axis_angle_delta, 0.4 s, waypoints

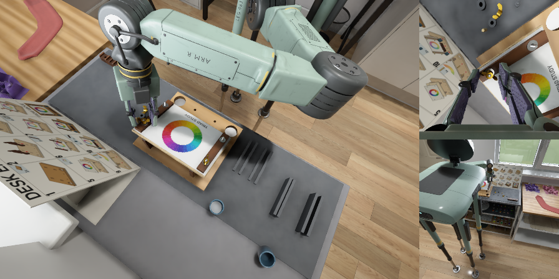R 694 -101 915, 26 1 -97, -80 56 -21, 37. Base. Camera 807 169 1375, -34 -18 -92, -57 82 5

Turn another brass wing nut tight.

position: -0.1 0.0 0.1; rotation: -0.26 -0.02 0.97 52.6
